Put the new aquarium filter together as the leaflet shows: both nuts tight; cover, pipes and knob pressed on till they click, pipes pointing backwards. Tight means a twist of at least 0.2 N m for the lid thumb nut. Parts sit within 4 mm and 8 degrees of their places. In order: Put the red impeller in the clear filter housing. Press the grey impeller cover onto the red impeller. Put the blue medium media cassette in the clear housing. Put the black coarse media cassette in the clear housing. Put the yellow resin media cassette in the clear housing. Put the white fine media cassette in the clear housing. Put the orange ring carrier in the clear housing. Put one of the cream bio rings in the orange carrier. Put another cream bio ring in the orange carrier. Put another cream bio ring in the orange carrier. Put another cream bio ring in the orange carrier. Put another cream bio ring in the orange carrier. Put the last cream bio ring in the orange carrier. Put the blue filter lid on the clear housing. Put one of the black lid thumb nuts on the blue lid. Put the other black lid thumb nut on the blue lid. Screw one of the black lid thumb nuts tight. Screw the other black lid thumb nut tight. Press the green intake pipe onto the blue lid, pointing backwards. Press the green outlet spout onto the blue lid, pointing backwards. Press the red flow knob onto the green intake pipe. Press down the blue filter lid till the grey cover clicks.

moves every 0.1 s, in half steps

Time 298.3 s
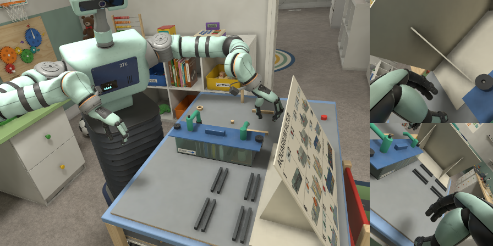C532 R435612413499600500589501454037t512514604i520564605m505564605e344574401 L556620439502600504406501535031t513483605i520439606m505439605e539583521

R499498502e509522486 L499498502e512526489
Re509520489 Le509524489
Re508516491 Le508520491
R499498504e508516491 Le506518490
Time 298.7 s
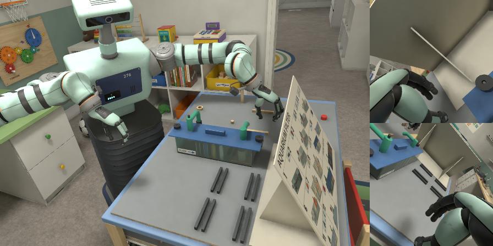C532 R435612413499600500589501454037t512514604i520564605m505564605e345577399 L556620439502600504406501535031t513483605i520439606m505439605e542587520

Re505518491 L499500502
R500500500
Re504510495 Le502512491
L497500503
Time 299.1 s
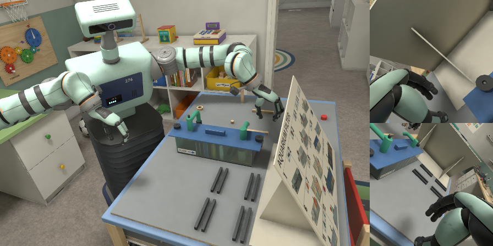C532 R435612413499600500589501454037t512514604i520564605m505564605e346579398 L556620439502600504406500535031t513483605i520439606m505439605e543589520

hold
hold
hold
hold
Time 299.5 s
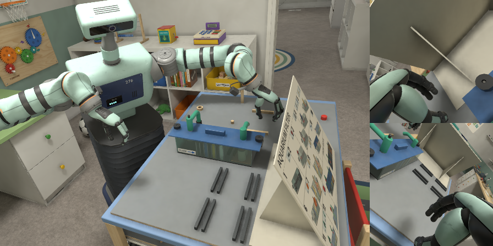C532 R435612413499600500589501454037t512514604i520564605m505564605e346579398 L556620439502600504406500535031t513483605i520439606m505439605e543590520

L502498501
L521494512500498500500t500501500i500499500m500499500
L543492526500496500500
L569498539499492502500m500499500
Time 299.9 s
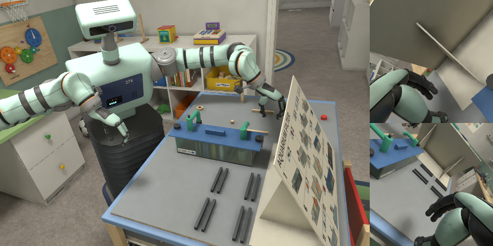C532 R435612413499600500589501454037t512514604i520564605m505564605e346579398 L561619442502600504406500533032t513483605i520438606m505439605e543589522

L588508550497490500500
L597514555497490500500
R499498502 L599518554497490500500
L599520554498490499500
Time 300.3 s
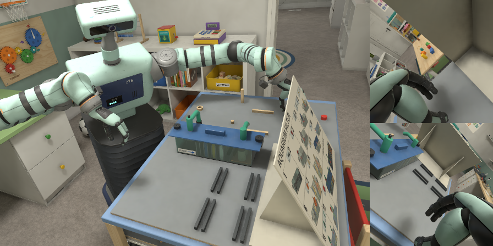C532 R435612413499600500589501454037t512514604i520564605m505564605e346579398 L579622451500600503404499527033t513484605i520438606m505438605e544590531

L597520555498490499500
L597520555498490499500
L596522554498490499500
L593524551498490499500
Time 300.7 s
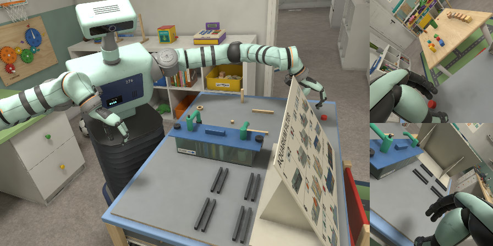C532 R435612413499600500589501454037t512514604i520564605m505564605e346579398 L604628465499600501402499519033t513484605i520438606m505438605e544592534

L587526549498492499500
L567526538498494499500
L543524526500494497500
L518514513
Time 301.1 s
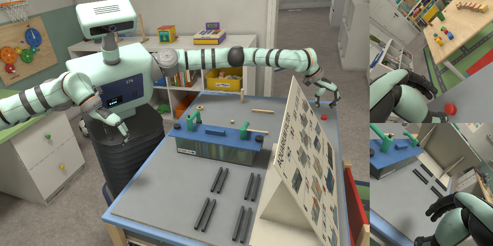C532 R435612413499600500589501454037t512514604i520564605m505564605e346579398 L620634473499600501401499514033t513484605i520438606m505438605e544596529

hold
hold
L497496500498500499500
hold
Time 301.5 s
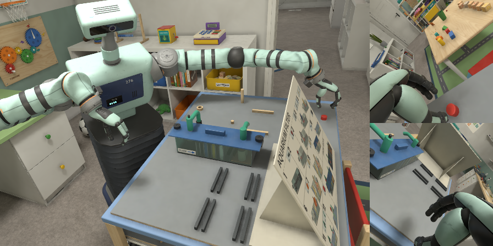C532 R435612413499600500589501454037t512514604i520564605m505564605e346579398 L621635474500600500401500513033t513484605i520438606m505438605e544596529

hold
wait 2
L494496501
hold
hold
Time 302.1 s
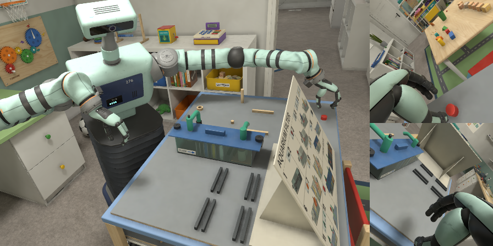C532 R435612413499600500589501454037t512514604i520564605m505564605e346579398 L621635474500600500401500513033t513484605i520438606m505438605e544596529

hold
L496522502500496500500
L496548502500492500500
L497552500
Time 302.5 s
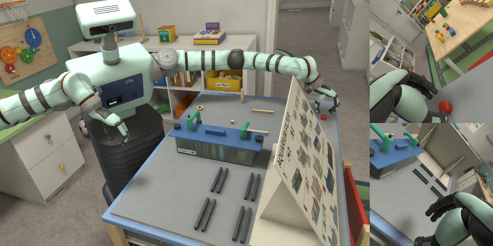C532 R435612413499600500589501454037t512514604i520564605m505564605e346579398 L620642474500600500400500510033t513484605i520438606m505438605e544599529

L499540502
L497518503
L496502502
hold
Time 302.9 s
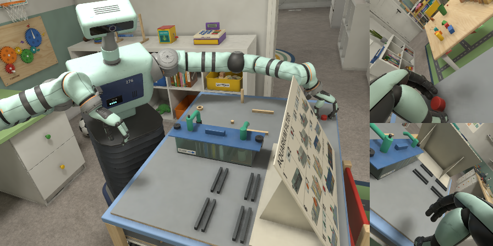C532 R435612414499600500589501454037t512514604i520564605m505564605e346579398 L621646474500600500400500510033t513484605i520438606m505438605e543601529

hold
Lt500497500i500504500m500503500
Lt500495500i500507500m500505500
Lt500495500m500505500
Lt500495500i500507500m500505500
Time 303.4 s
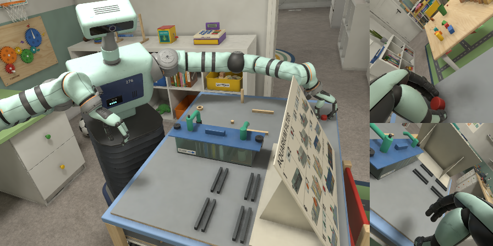C532 R435612413499600500589501454037t512514604i520564605m505564605e346579398 L621646474500600500400500510023t513479605i520444606m505443605e543601529

Lt500496500i500507499m500505500
Lt500496500i500507499m500505500
Lt500498500i500506500m500505500
Lt500499500i500501500m500501500
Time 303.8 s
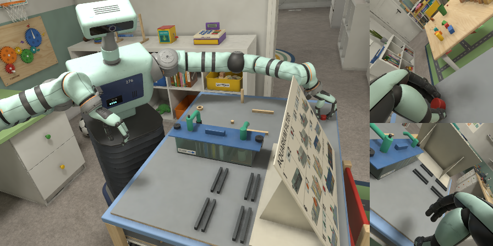C532 R435612413499600500589501454037t512514604i520564605m505564605e346579398 L621646474500600500400500510017t513478605i520450606m505447606e543601529

Lt501490497i499504498m500503498
Lt502481494i498507497m500507497
Lt502476491i498511496m499510495
L496494502
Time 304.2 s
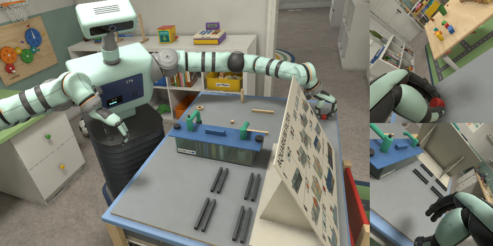C532 R435612413499600500589501454037t512514604i520564605m505564605e346579398 L621646474500600500400500510013t514474604i520450605m505447605e543601529

L496486502i498512495m499511495
L496464502
L494438501
L487408497500504500500i498511496
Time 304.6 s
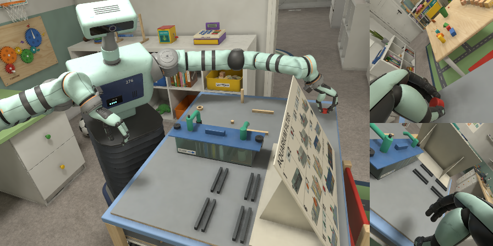C532 R435612413499600500589501454037t512514604i520564605m505564605e346579398 L620637473500600500401500510012t514474604i520451605m504447605e544598529

L478384492500508500500e500452497
L462380486500514500500
L446386481500522500500
L428404471500530500500
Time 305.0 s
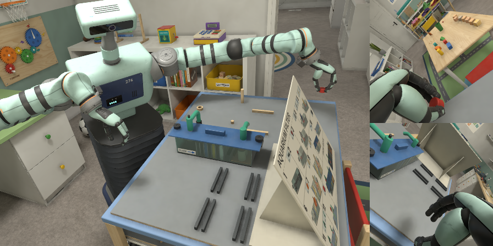C532 R435612414499600500589501454037t512514604i520564605m505564605e346579398 L611612470500600500403500524012t514474604i520450605m504447605e544588532

L411422462500538500500
L398448457502544501500
L388470453500548503500
L384484452500550503500t500480493
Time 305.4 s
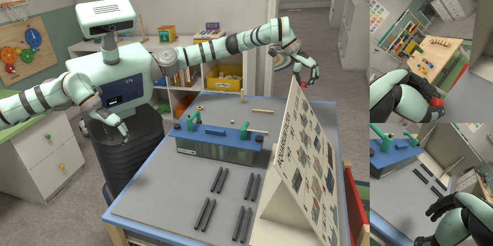C532 R435612413499600500589501454037t512514604i520564605m505564605e346579398 L588603459501600500416501555012t514474604i520451605m504447605e543584538

L381494455500550503500
L378500458500552503500
L377500463500552503500
L377498470500552503500
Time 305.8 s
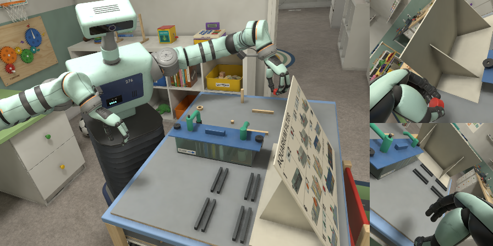C532 R435612413499600500589501454037t512514604i520564605m505564605e346579398 L562603451502600501443500582013t513474604i520451605m504447605e543584540

L374498476499552504500
L373498480499552504500
L372498484500552503500
L371500492500550503500
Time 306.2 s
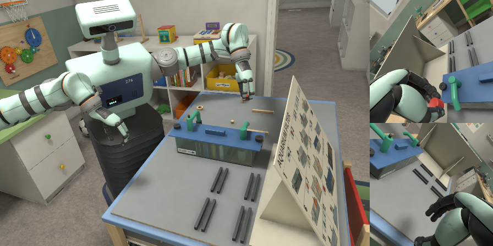C532 R435612413499600500589501454037t512514604i520564605m505564605e346579398 L534603447502600501479500598013t512474604i520451605m504447605e543585538

L372500497500550503500
L372500500500552503500
L372502503500552503500
L372508503500550503500
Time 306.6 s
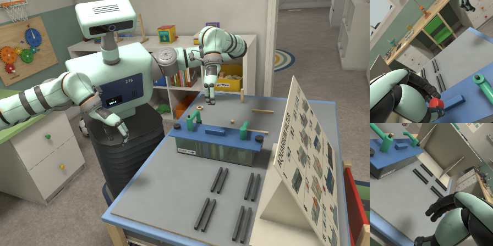C532 R435612413499600500589501454037t512514604i520564605m505564605e346579398 L510603447502600500513499599013t512474604i520451605m504447605e543587530

L380518504500546503500
L409526502500536503500
L442530501500524503500
L470520501500512503500
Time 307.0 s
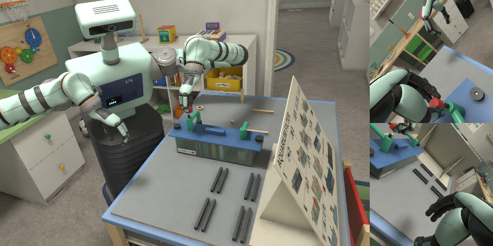C532 R435612413499600500589501454037t512514604i520564605m505564605e346579398 L491609447502600500539499592013t512474604i520451605m504447605e543592521

hold
L497498503
hold
hold
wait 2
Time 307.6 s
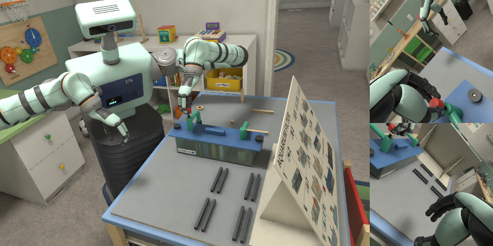C532 R435612413499600500589501454037t512514604i520564605m505564605e346579398 L489610447501600500540499592013t512474604i520451605m504447605e543592520

L502498501
hold
hold
hold
L497498503499500502500
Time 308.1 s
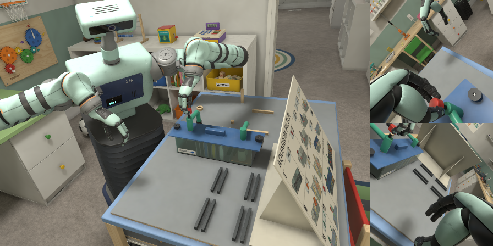C532 R435612413499600500589501454037t512514604i520564605m505564605e346579398 L490610447501600500540500592013t512474604i520451605m504447605e543593520

L497500503496500502500
L497500503494500501500
L497502503494500501500
L499504502496500502500
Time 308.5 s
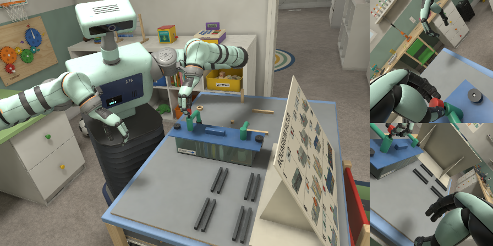C532 R435612413499600500589501454037t512514604i520564605m505564605e346579398 L489611447500600496540503591013t512474604i520451605m504447605e543594522

L499506502
L499508502
L499508502
L499506502
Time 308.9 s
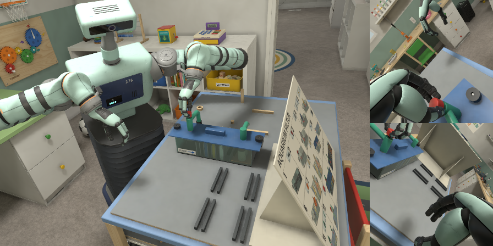C532 R435612413499600500589501454037t512514604i520564605m505564605e346579398 L489614447499600496540504591013t512474604i520451605m504447605e543596523

L499506502
L499506502
hold
hold
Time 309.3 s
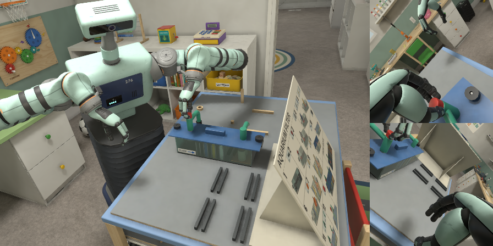C532 R435612413499600500589501454037t512514604i520564605m505564605e346579398 L489615447499600496540504591012t512474604i520451605m504447605e543597523

L499504502
L499510502
L499512502
L499514502
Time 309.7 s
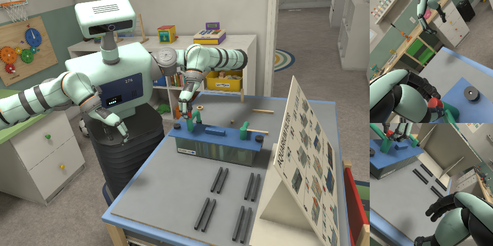C532 R435612414499600500589501454037t512514604i520564605m505564605e346579398 L489615447499600496540504591012t512474604i520452605m504448604e543597523

hold
hold
L502502501
L502496501
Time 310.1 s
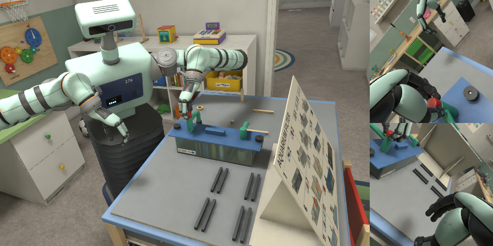C532 R435612413499600500589501454037t512514604i520564605m505564605e346579398 L489616447499600496540504591012t512474604i520452605m504448604e543598523

L502496501
hold
hold
L499506502
L499512502
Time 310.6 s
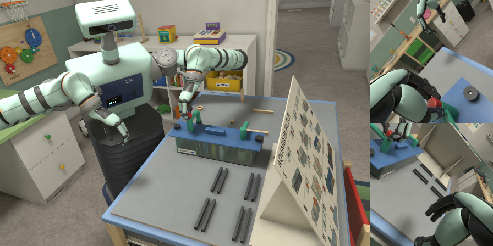C532 R435612413499600500589501454037t512514604i520564605m505564605e346579398 L489616447499600496540504591012t512474604i520452605m504448604e543597523

L502516501
L502518501t503479492
L502516501
L502512501
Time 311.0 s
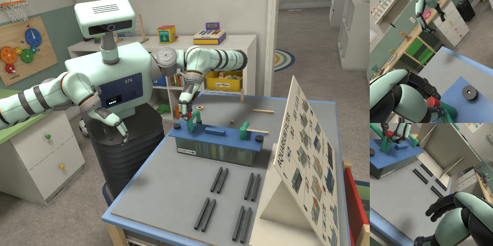C532 R435612414499600500589501454037t512514604i520564605m505564605e346579398 L489617447499600496540504591011t513474604i520453604m504448604e543598524

L502502501
L502494501
L502494501
hold
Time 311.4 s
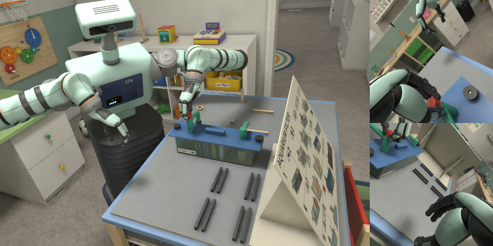C532 R435613413499600500589501454037t512514604i520564605m505564605e346579398 L489616447499600496540504591011t513474604i520453605m505448605e543598523

hold
hold
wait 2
L499496502
L499492502
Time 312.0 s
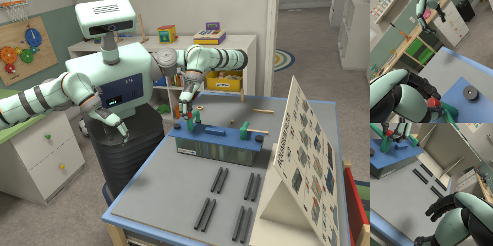C532 R435612413499600500589501454037t512514604i520564605m505564605e346579398 L489616447499600496540504591011t513474604i520453605m504448605e543597523

L500490500
L499490502
L499490502
L499490502
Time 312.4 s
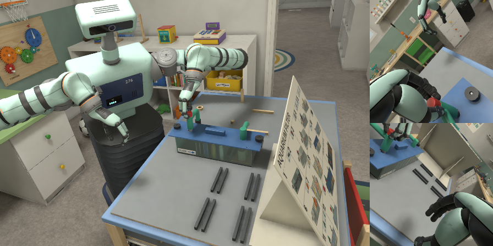C532 R435612413499600500589501454037t512514604i520564605m505564605e346579398 L489614447499600496540504591011t513474604i520453605m504448605e543596523

hold
hold
L497496503500504497500
L496498505498508496500
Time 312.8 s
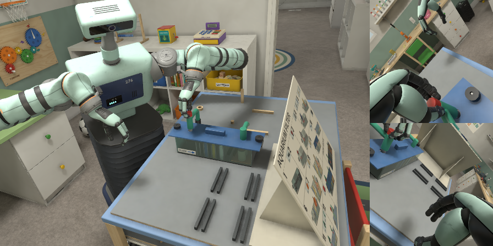C532 R435612413499600500589501454037t512514604i520564605m505564605e346579398 L489614447500600496541504591011t513474604i520453605m504448605e543596523

L496500505
L497502503
L499502502501502498500
L499502502
